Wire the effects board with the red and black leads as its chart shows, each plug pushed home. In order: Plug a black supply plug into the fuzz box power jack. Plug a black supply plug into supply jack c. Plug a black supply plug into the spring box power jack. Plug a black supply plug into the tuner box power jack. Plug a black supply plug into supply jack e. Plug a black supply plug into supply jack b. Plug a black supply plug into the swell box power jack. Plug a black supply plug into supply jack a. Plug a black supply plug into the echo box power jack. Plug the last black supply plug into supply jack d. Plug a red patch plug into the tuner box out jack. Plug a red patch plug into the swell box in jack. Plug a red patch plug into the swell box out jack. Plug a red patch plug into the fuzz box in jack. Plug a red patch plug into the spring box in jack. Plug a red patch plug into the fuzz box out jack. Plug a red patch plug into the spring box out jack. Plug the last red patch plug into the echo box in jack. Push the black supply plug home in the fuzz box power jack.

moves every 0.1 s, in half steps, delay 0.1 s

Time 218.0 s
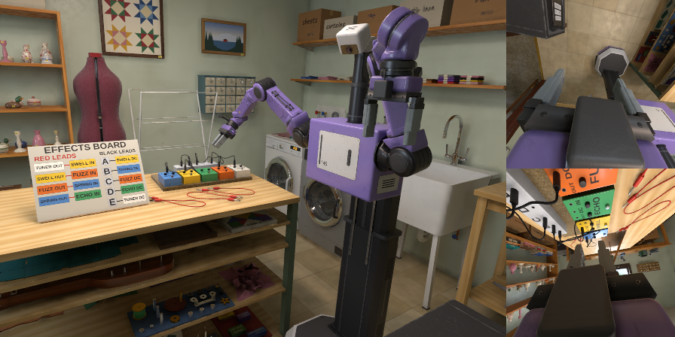C515 R453588693440573468547500412029e515509642 L570528427500600500451500587094e595485506

B505500500
B515500500
B527500500
B537500500
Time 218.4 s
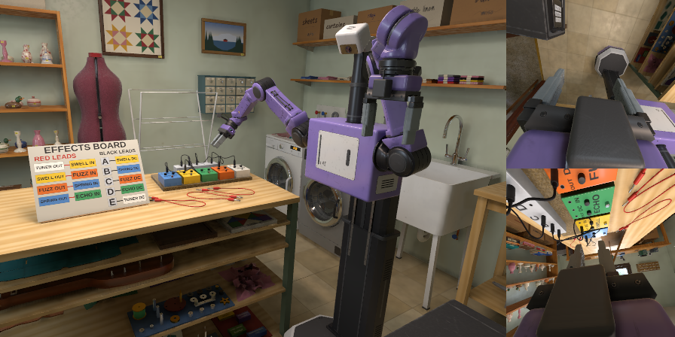C515 R451587692440573468547500412029e513509641 L568527426500600500451500587094e593485505

B546500500
B554500500
B560500499
B565500499
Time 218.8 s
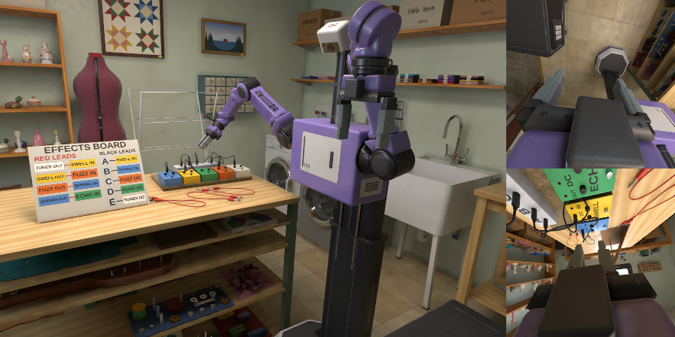C515 R432588681440573468547500412029e497509632 L550528415500600500451500587094e577485495

B568500499
B570500500
B569500500
B567500500
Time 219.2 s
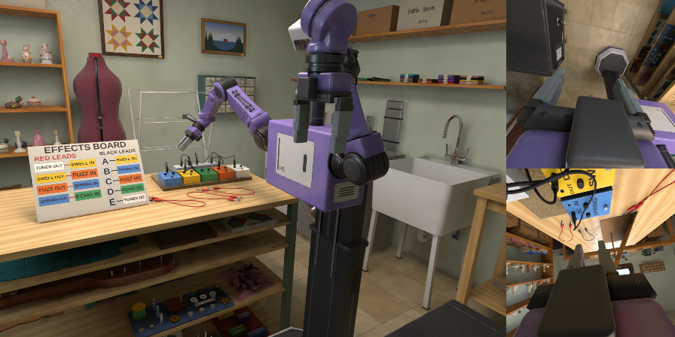C515 R407588667440573468547500412029e472509618 L524528401500600500451500587094e553485482

B562500500
B556500500
B548500500
B539500499
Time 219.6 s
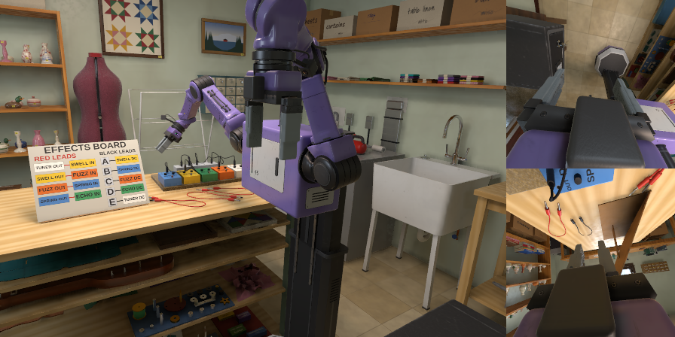C515 R385588655440573468547500412029e449509605 L502528388500600500451500587094e530485469

B529500500
B519500500
hold
hold
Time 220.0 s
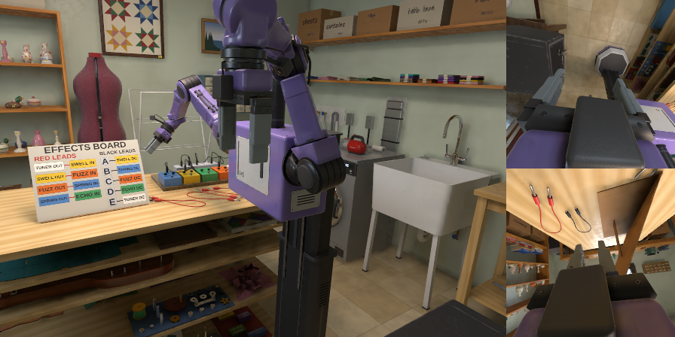C515 R375588649440573468547500412029e438509598 L492528383501600500451500587094e518485462

hold
hold
hold
hold
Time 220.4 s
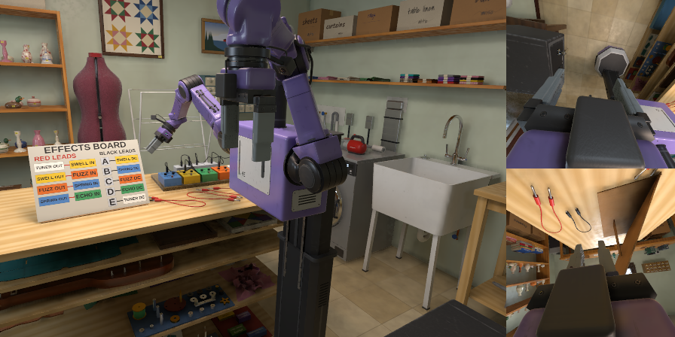C515 R376588650440573468547500412029e438509598 L493527383500600500451500587094e518485462

hold
hold
hold
R494506500
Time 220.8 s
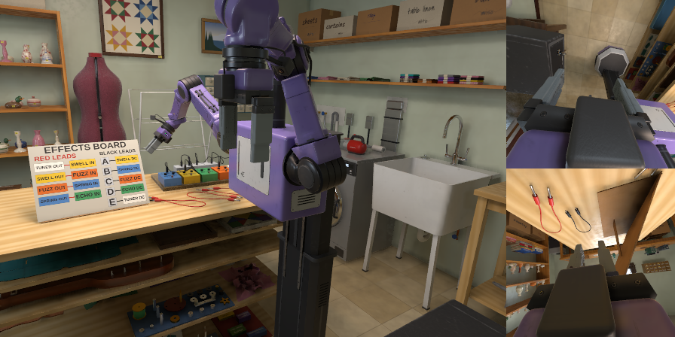C515 R376588650440573468547500412029e438509598 L493528383500600500451500587094e518485462

R485518499
R470536500
R458550500
R443566501
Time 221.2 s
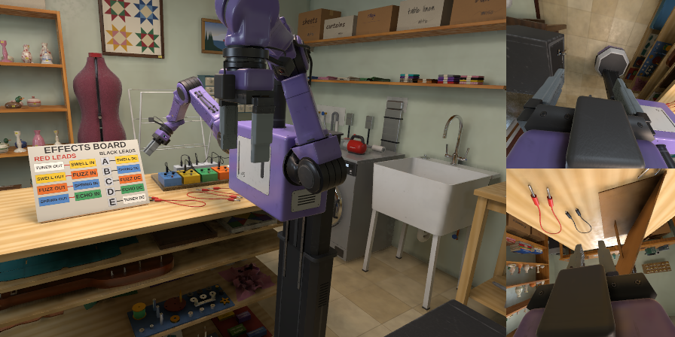C515 R373591649440573468547500412029e437511599 L493528383500600500451500587094e518485462

R434576500
R429584501
R429584501
R432578500e476582523
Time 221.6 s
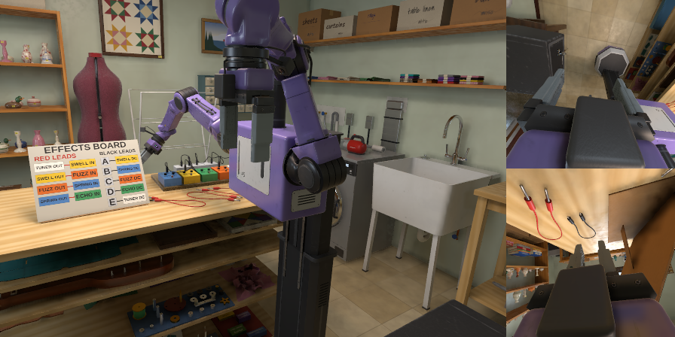C515 R362605649440573467548500412029e433521604 L493528383500600500451500587094e518485462

R443568501e481576517
R456550501
R471534502
R484518501
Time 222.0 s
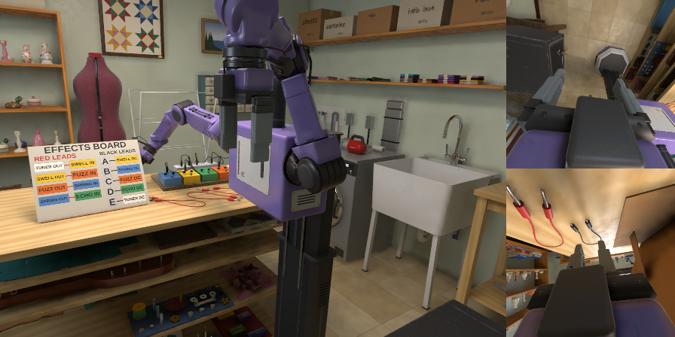C515 R352616649440573467548500412029e429535607 L493528383500600500451500587094e518485462

hold
hold
hold
hold
R494504496499500503500
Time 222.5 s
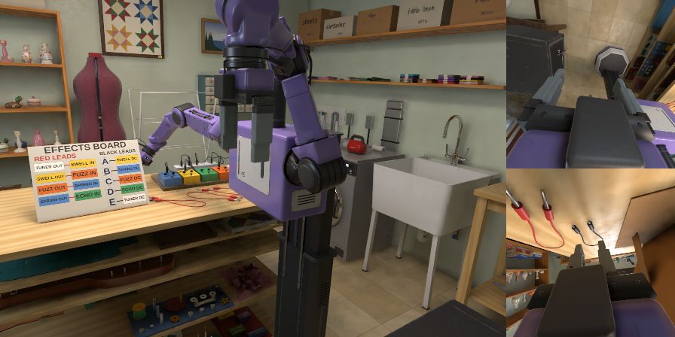C515 R351617649440573468547500412029e429538608 L493528383500600500451500587094e518485462

R488514489498500505500
R477528483496500508500
R467540478495500510500
R460550476495498510500
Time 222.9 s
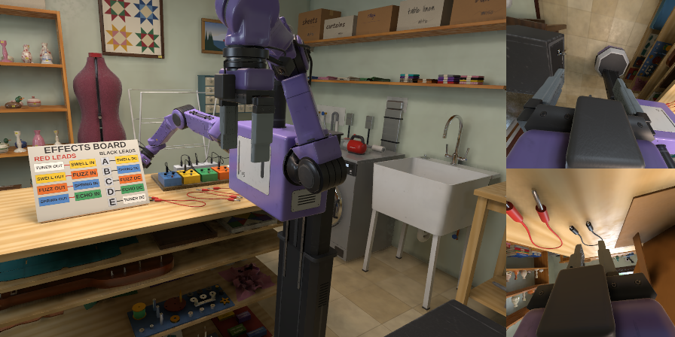C515 R348620647438571467547500412029e429540609 L493528383500600500451500587094e518485462

R461554478495500510500
R469550483496500508500
R480542490
R490530495
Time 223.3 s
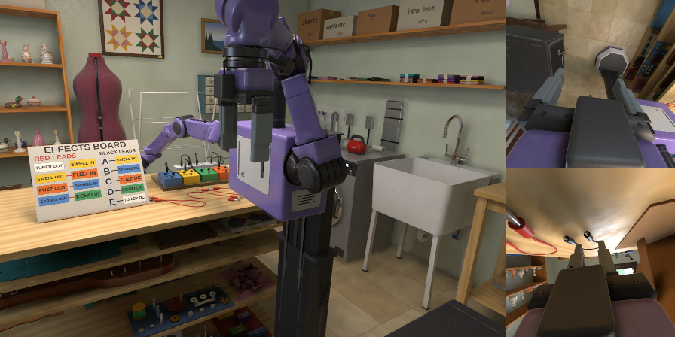C515 R342628643435567464548500412029e429550610 L493528383500600500451500587094e518485462

R496520499
hold
R500504500
R499502498
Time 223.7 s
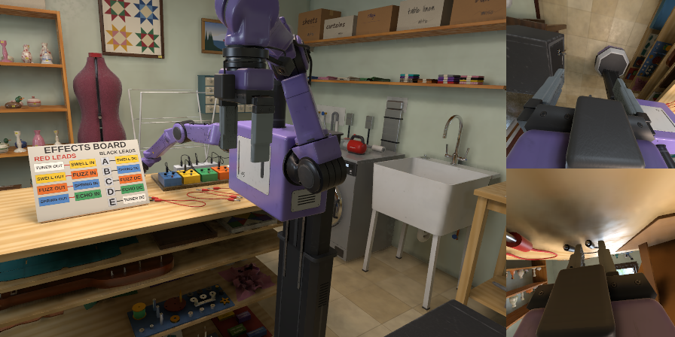C515 R341633643434566464548500412029e429556610 L493528383500600500451500587094e518485462

hold
hold
hold
R500500500500500500471
hold
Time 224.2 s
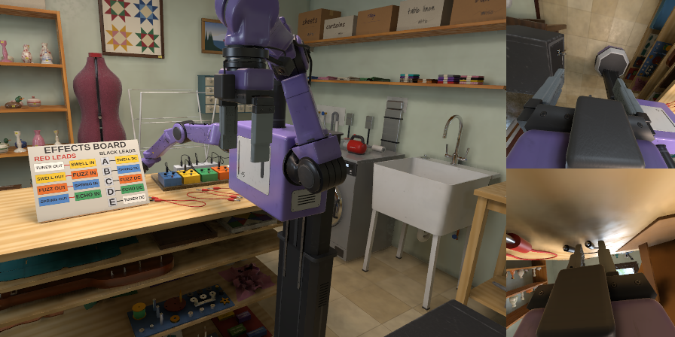C515 R341633643434566464548500412029e429556610 L493528383500600500451500587094e518485462

hold
hold
R500494500
R500484500
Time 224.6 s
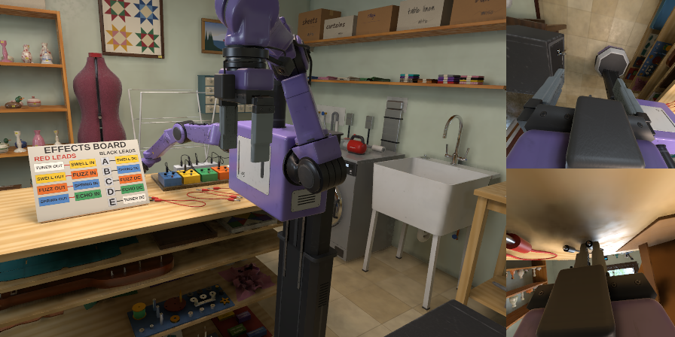C515 R341633643434566464548500412010e429556610 L493528383500600500451500587094e518485462

R502466499
R508444499
R520420504e504416499
R537398510e507396489
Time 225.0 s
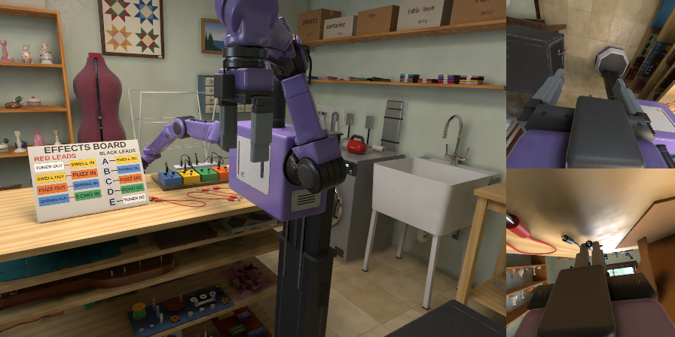C515 R341627643434566464548500412010e429551611 L493528383500600500451500587094e518485462

R557380518e513384483
R576370524e523380479
R590366528e533384478
R595366529e533396474
